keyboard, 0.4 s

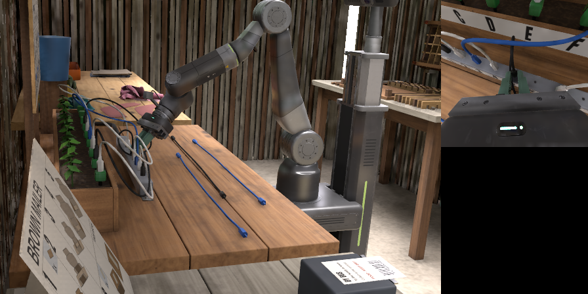R -238 414 1539, -55 68 -48, -67 -2 74, 13. Base. Camera 1275, 1 25 97, 100 -5 0

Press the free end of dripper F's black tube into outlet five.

> a1 r7 z13
